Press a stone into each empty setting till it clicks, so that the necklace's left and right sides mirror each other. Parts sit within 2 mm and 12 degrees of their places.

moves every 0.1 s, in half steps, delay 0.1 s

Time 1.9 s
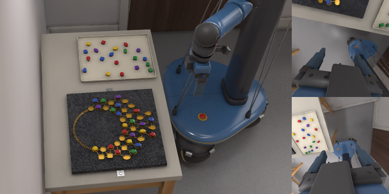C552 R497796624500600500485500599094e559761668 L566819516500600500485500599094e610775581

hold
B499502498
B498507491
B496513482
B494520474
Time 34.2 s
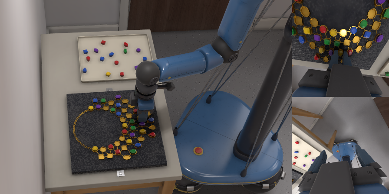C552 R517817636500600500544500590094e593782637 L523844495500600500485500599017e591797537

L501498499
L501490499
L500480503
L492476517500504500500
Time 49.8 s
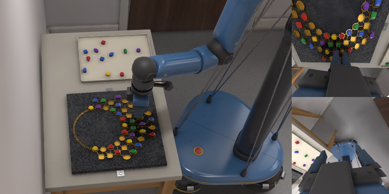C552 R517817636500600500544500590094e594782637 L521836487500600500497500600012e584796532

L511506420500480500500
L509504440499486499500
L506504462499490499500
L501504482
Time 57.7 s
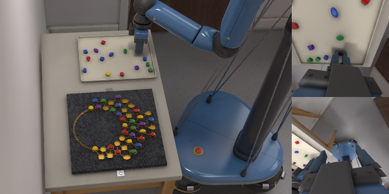C552 R517817636500600500544500590094e594782637 L520847577500600500501500600015e592797543

L498472496
L496464480500498500500
L490464461500496500500
L484468436500494500500
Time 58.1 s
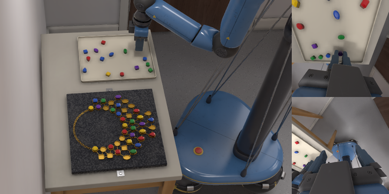C552 R517817636500600500544500590094e594782637 L520841574500600500500500600015e592797542

L480476416500490500500
L480486405499490499500
L478492400499490499500
L477496402500490500500
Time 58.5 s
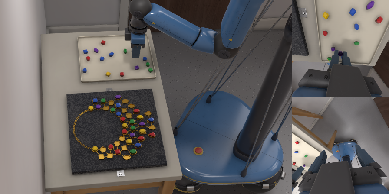C552 R517817636500600500544500590094e594782637 L515836555500600501493499600015e591797541

L477500402499490501500
L477500399497490500500
L477500399497490500500
L475500400497488500500
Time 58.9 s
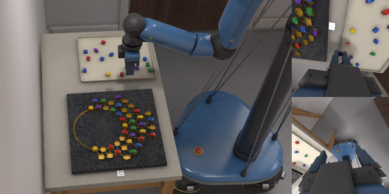C552 R517817636500600500544500590094e594782637 L510836533500600501486499599015e586796539

L477502402499490499500
L477500399500490500500
L477500399499490501500
L475500400497490500500
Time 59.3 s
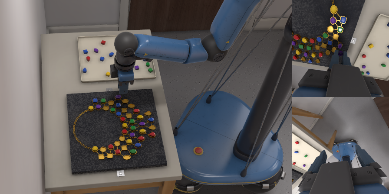C552 R517817636500600500544500590094e594782637 L504836511500600501478499597015e578795534

L477500402497490500500
L477498402500490500500
L477498402500490500500
L475500400499488501500
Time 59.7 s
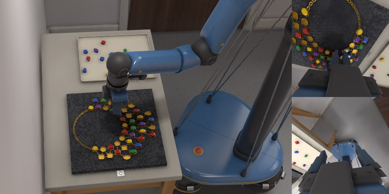C552 R517817636500600500544500590094e594782637 L499836490500600501470499595015e567790524

L477504402499490501500
L480506407497490500500
L481506417497492500500
L484506438500494500500
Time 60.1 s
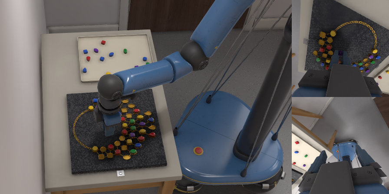C552 R517817636500600500544500590094e594782637 L494837469500600500463500593015e558784513

L490504461500496500500
L495502482
L498502496
hold
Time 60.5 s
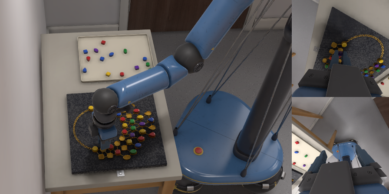C552 R517817636500600500544500590094e594782637 L492838461500600500461500592015e555781509

hold
hold
hold
hold
L500510500
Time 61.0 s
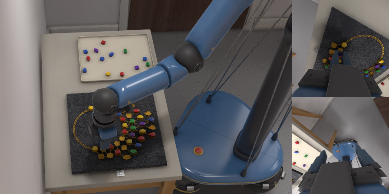C552 R517817636500600500544500590094e594782637 L492838461500600500461500592015e556781509

L501520501
L500520500
L500518500
L500516500
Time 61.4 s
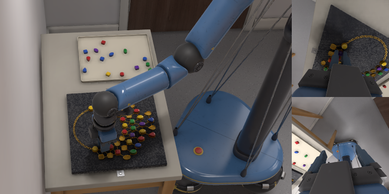C552 R517817636500600500544500590094e594782637 L492843461500600500461500592015e555781509

L501518501
L500524500
L500536500
L500538500
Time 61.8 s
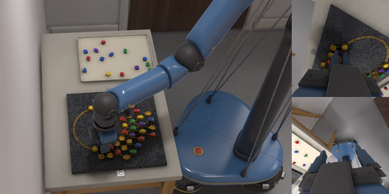C552 R518817636500600500544500590094e594782637 L492844461499600499461500592015e555780509

hold
hold
hold
L501514501
